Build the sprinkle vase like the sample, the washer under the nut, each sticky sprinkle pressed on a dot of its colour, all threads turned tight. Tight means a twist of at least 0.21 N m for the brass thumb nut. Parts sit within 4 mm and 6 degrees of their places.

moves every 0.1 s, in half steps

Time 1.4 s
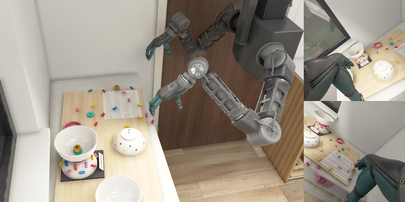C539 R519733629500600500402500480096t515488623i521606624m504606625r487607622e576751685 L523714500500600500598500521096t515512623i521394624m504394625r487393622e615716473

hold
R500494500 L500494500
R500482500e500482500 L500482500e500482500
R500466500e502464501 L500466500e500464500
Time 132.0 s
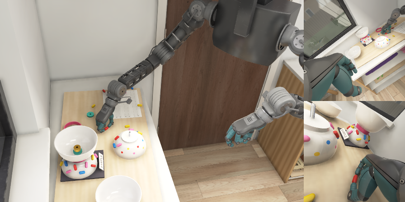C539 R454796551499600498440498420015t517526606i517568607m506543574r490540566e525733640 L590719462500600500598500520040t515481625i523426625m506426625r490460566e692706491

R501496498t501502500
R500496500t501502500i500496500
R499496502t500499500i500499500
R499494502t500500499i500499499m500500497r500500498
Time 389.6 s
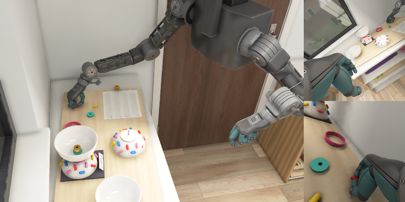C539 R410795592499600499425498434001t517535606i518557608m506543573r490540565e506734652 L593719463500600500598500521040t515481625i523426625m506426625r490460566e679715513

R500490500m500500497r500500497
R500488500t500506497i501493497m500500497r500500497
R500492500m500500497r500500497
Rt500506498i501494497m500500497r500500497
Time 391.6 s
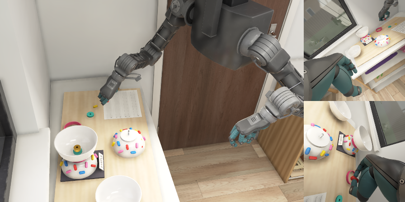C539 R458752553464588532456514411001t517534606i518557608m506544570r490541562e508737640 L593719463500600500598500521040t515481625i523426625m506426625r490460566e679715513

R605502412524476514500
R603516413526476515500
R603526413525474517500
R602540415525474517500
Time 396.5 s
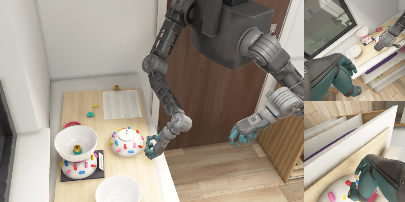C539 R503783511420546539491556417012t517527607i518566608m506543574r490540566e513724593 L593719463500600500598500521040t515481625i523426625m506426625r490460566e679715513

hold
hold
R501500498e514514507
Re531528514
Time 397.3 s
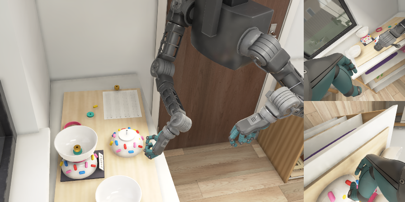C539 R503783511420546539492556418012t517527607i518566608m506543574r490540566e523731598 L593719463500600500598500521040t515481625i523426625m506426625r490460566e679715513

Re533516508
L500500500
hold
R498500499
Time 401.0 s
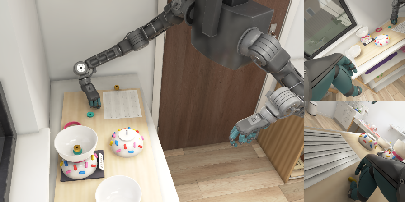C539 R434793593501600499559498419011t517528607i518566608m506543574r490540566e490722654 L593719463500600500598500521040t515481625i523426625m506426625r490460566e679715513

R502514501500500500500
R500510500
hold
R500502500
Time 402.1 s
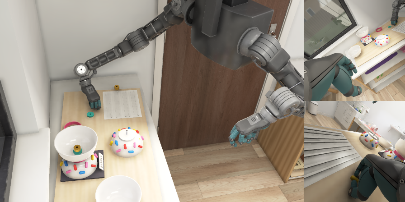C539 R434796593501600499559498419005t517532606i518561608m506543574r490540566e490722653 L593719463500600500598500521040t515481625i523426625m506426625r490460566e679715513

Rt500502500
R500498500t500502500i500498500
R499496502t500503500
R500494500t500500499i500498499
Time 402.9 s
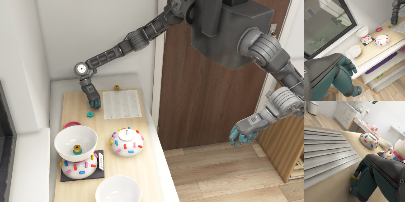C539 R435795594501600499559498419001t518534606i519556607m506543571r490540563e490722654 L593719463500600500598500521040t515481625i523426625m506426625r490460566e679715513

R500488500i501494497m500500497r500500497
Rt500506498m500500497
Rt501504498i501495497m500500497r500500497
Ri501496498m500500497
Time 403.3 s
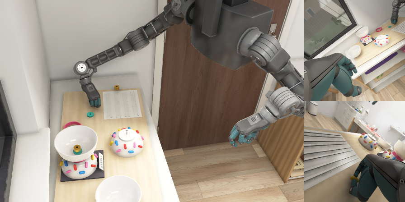C539 R435793594501600499559498419000t518534606i519556608m507543567r490540560e490722655 L593719463500600500598500521040t515481625i523426625m506426625r490460566e679715513

Rt500503499r500501498
R501494498t500502499i501498499m500501499
R507474493504496498500i500498499m500501501r500501501
R517454482509492494500t500501500m500500502r500500502
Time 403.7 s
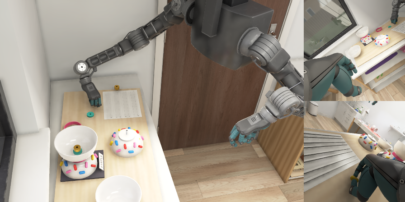C539 R435791593501600500560499420001t518534606i519556608m507544565r490541558e490722655 L593719463500600500598500521040t515481625i523426625m506426625r490460566e679715513

R534446461521480490500m500500503r500500502
R556446439532468485500r500500502
R572450421536462486500m500500502
R583460411537460489500r500500502
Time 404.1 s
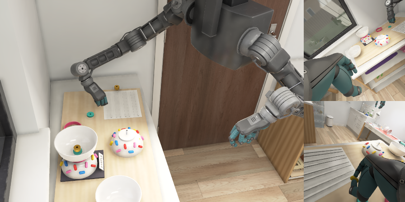C539 R446779582508597521575508435001t518534607i519556608m507544568r490541561e486719645 L593719463500600500598500521040t515481625i523426625m506426625r490460566e679715513

R592468408535460495500i500499499m500500502e491492404
R597474404530458499500r500499501e486478410
R600478404524458504500e484466414
R599482406518460510500t500502499i500497499e492464409
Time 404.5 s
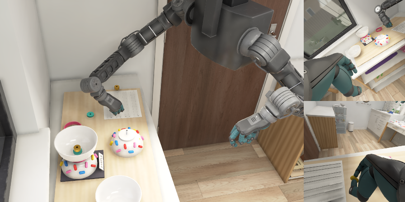C539 R467773562497590544591520464001t518534607i518557608m507544570r490541562e483715625 L593719463500600500598500521040t515481625i523426625m506426625r490460566e679715513

R601488407513460514500t500503498m500500499r500500499e507472408
R601492407508460517500m500500497r500501498e521482405
R601494407500458524500t500504498i501497498r500501498e522472408
R598498410495458528500t500503499r500501498e523462414
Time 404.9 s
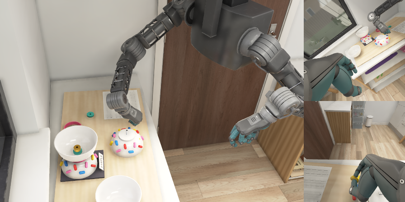C539 R487770542470584545593535495001t518534606i519556608m507544568r490541560e486709605 L593719463500600500598500521040t515481625i523426625m506426625r490460566e679715513

R587502419488458531500i500497499e530474428
R573508429483460532500t500502499i500497499e535490446
R554516443477462533500r500500501e527496465
R535522456476466532500m500500501
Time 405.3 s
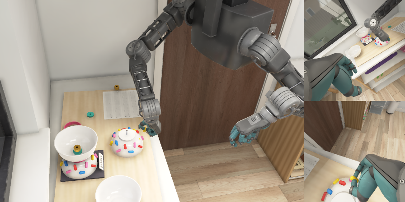C539 R502772525440577522580558517001t517534606i518556608m507544567r490542560e493705592 L593719463500600500598500521040t515481625i523426625m506426625r490460566e679715513

R513524475482476522500t500501500i500498499r500499501
R496522488490488510500m500500502r500499502
R492514497495496504500m500500502
Rm500500503r500500502
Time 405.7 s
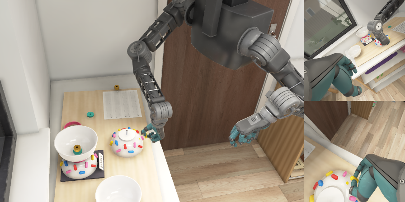C539 R502776520429571507570568520001t517534607i518556608m507544569r490541562e494706591 L593719463500600500598500521040t515481625i523426625m506426625r490460566e679715513

Ri500499499
R500500500r500500502
R497502501t500501499m500500501
R488512504i500498499
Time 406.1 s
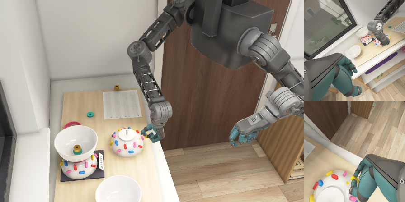C539 R502776521430571507570568520001t517534607i518557608m507544571r490541564e494706591 L593719463500600500598500521040t515481625i523426625m506426625r490460566e679715513

R477522506502502501500t500502499
R474526506t501503499i501497499m500500499r500500498
R478526504503502499500m500500498r500500497
R482520502m500500497
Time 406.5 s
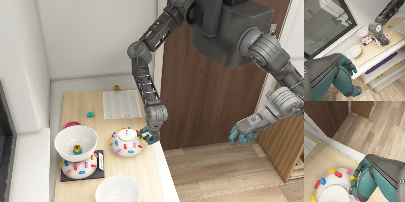C539 R498780522429570509570568520001t518534606i519556608m507543571r490541563e494707592 L593719463500600500598500521040t515481625i523426625m506426625r490460566e679715513

R487512501500500500500t500502499
R492508502i500498499
R494506501t500501500
Rm500500501r500500501
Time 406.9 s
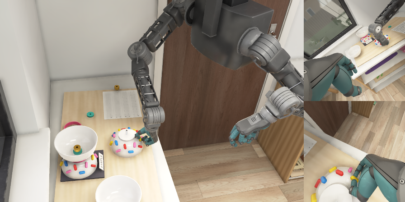C539 R495783522429570509570568520001t518534606i519556608m507543568r490541561e494707592 L593719463500600500598500521040t515481625i523426625m506426625r490460566e679715513

hold
Rt500502499
hold
hold
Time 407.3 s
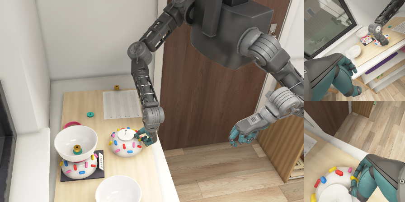C539 R494783522429570509570568520001t518534607i519556608m507543569r490541562e494707592 L593719463500600500598500521040t515481625i523426625m506426625r490460566e679715513

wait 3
Rt499502499
Rm500500501
hold
Rt499502499i500499500
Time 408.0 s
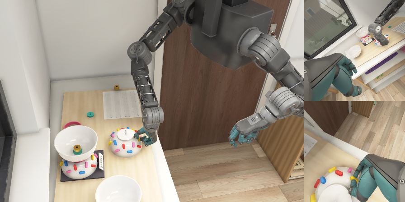C539 R494783522429570509570568520001t518533607i519556608m507543570r490541562e494707592 L593719463500600500598500521040t515481625i523426625m506426625r490460566e679715513

Rt500501500i500499500
R506502502t500499500i500501500m500500499
R509500501t500497501i500503500
R509498501t500495500i500506500
R513492499t499493500i499509500m500500502r500500502
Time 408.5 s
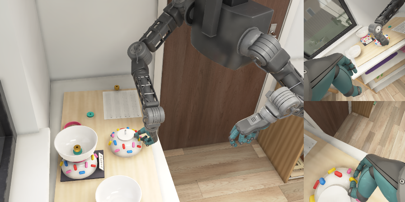C539 R495783522430570509571568520006t519530608i519559608m507543569r490541562e494707592 L593719463500600500598500521040t515481625i523426625m506426625r490460566e679715513

R516484499t499494500m500500504r500499503
R522476496t499500499
R527472497i499502500m499500503r500500502
R521480498
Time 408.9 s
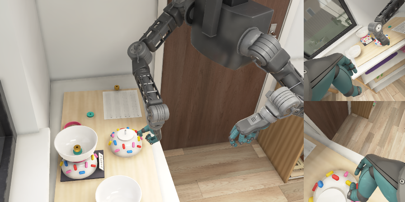C539 R499779522430570509571568520013t518526607i518565608m507543573r490540565e494706591 L593719463500600500598500521040t515481625i523426625m506426625r490460566e679715513

Rr500500501
Rt500501500
R500500500
R502498501t499496500i499505500
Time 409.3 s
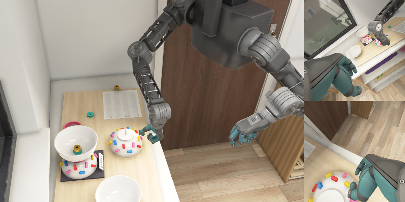C539 R501777521430570509571568520012t518528607i517566608m506543574r490540566e494706591 L593719463500600500598500521040t515481625i523426625m506426625r490460566e679715513

R506480502498504499500t498489501i499511500
R508456503495510497500
R487438505487524494500t499494500
R458432512482540490500t500498499
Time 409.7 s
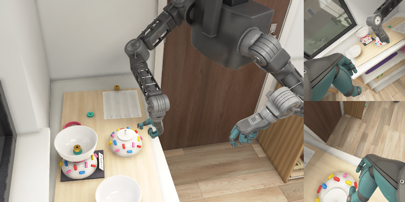C539 R500767522434574513575566506028t516517607i516577608m506543574r490540566e491705594 L593719463500600500598500521040t515481625i523426625m506426625r490460566e679715513

R430438520480548486500e446482560
R416448523480548486500
R405458525479548488500
R400468526477548487500
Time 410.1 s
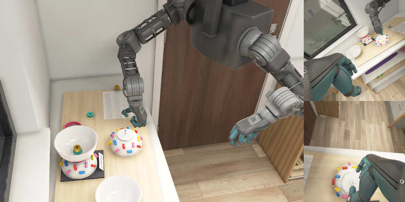C539 R482757528448583522576556468028t516517607i516577608m506543574r490540566e480702608 L593719463499600500598500521040t515481625i523426625m506426625r490460566e679715513

R396478528477548487500
R394484527480546486500
R391494527480546486500
R389502528477548487500
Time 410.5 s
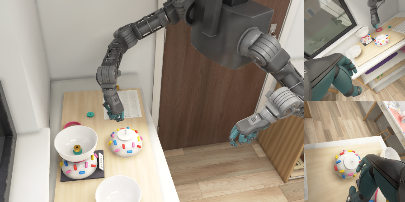C539 R459754534466591524563541434028t516517607i516577608m506543574r490540566e475701622 L593719463499600500598500521040t515481625i523426625m506426625r490460566e679715513

R388510529477548487500
R390518529479546488500
R391526527479546488500
R393534528477548487500
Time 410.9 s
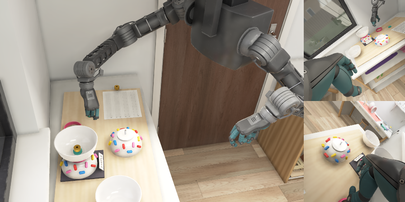C539 R436759540483597517538523410028t516517607i516577608m506543574r490540566e474703630 L593719463500600500598500521040t515481625i523426625m506426625r490460566e679715513

R396544528477548487500
R401554527477548487500
R409566523479546488500
R421576519479544488500
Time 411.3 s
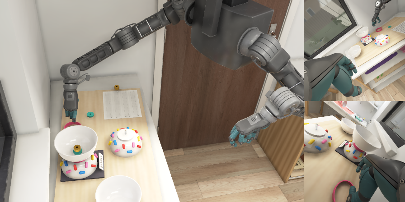C539 R416771546498600505505505400028t516517607i516577608m506543574r490540566e476705628 L593719463500600500598500521040t515481625i523426625m506426625r490460566e679715513

R452566513486530493500
R482544505494514498500
R495520497
R499508497
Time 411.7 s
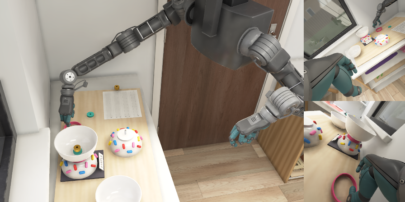C539 R411779547500600500495500400028t516517607i516577608m506543574r490540566e478707622 L593719463500600500598500521040t515481625i523426625m506426625r490460566e679715513

hold
hold
hold
Rt501499503i500502504m500500503
Rt502492511i501511513m499503519
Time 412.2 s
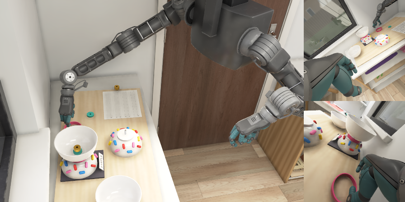C539 R411780547500600500495500400029t516517607i516578609m506543575r490540566e478707623 L593719463500600500598500521040t515481625i523426625m506426625r490460566e679715513

Rt501483516i504521516m499524541
Rt498476513i506522511m500547544
Rt498480505i506515503m501551529
Rt499490500m501537509
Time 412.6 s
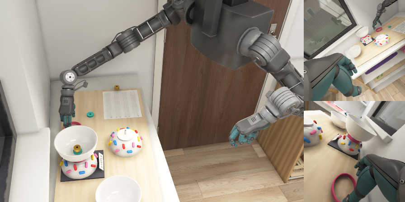C539 R411780547500600500495500400087t516492624i522604625m505585624r490540566e478707623 L593719463500600500598500521040t515481625i523426625m506426625r490460566e679715513

Rt499495499m501521501
hold
Ri501501500
hold
R500502500
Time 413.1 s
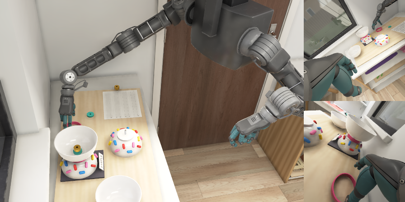C539 R411780547500600500495500400096t515488623i524606624m506606626r490540566e478707623 L593719463500600500598500521040t515481625i523426625m506426625r490460566e679715513

R502514504
R505530506
R505540506
R503540502
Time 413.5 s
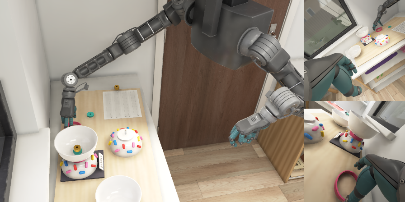C539 R412784548500600500495500400096t515488623i524606624m506606626r490540566e479708620 L593719463500600500598500521040t515481625i523426625m506426625r490460566e679715513

R500528500
R500518500
R500512500
R500506500
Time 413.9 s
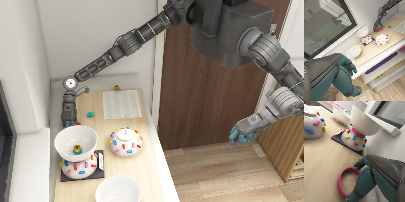C539 R412790548500600500495500400096t515488623i524606624m506606626r490540566e480707615 L593719463500600500598500521040t515481625i523426625m506426625r490460566e679715513

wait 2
R500500500
hold
Rt500504501i500494501m500496500
Rt500505501i500492501m500495500
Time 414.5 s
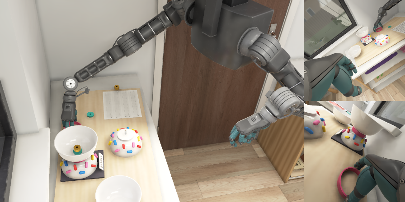C539 R412790548500600500495500400096t515489623i524604625m506605625r490540566e480707615 L593719463500600500598500521040t515481625i523426625m506426625r490460566e679715513

Rt500508501i500493501
Rt500507501i500495500m500495500
Rt500506500i500495500m500495500
Rt500503500i500498500m500495500
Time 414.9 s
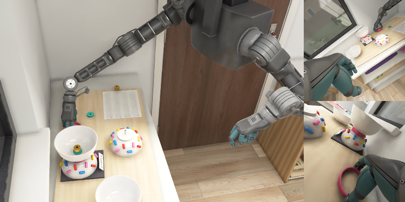C539 R412790548500600500495500400086t515496624i524596625m506598625r490540566e480707615 L593719463500600500598500521040t515481625i523426625m506426625r490460566e679715513

Rt500499500i500501500m500495500
Rm500495500
Rt500506501i500497500m500499500
Rt500514501i499494501m500499500r500500498
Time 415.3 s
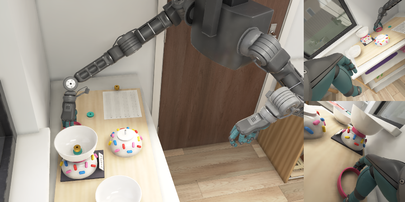C539 R412790548500600500495500400086t515494624i524597625m506595625r490540566e480707615 L593719463500600500598500521040t515481625i523426625m506426625r490460566e679715513

Rt500518501i499492501m500496500r500500497
Rm500494500r500500497
Rt501513501i500491501m500492500r500500497
R500496500r500500497
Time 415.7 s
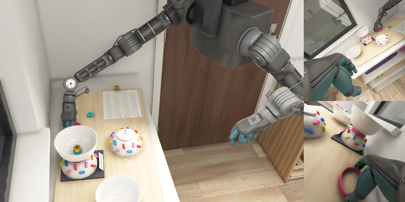C539 R412790548500600500495500400082t515499624i524596625m506597625r490540563e480707615 L593719463500600500598500521040t515481625i523426625m506426625r490460566e679715513

R500488500r500500497
R502478501
R506468499m500493500r500501497e492506548
R527444492500488500500
